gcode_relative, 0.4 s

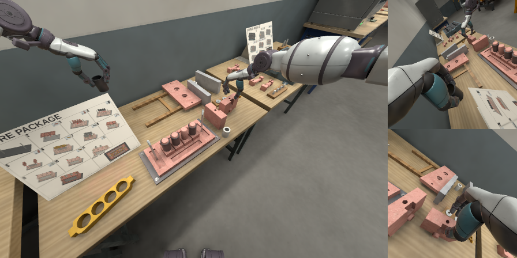R 863 -225 144, 0 -1 -100, 74 67 0, 45, tips 21 25 153, 30 90 154, 6 91 155. L 735 420 307, 1 -1 -100, -63 78 -1, 32, tips 22 -30 153, 30 -83 155, 6 -82 154. Base. Head 0 51. Camera 209 0 616, 63 0 -78, 0 -100 0

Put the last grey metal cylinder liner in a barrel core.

T1 G91 G1 X0.0 Y0.0 Z0.0 A0.0 B0.0 C0.0 S44.9
T2 G91 G1 X-29.5 Y-83.1 Z14.0 A0.0 B-0.1 C16.2 S17.5
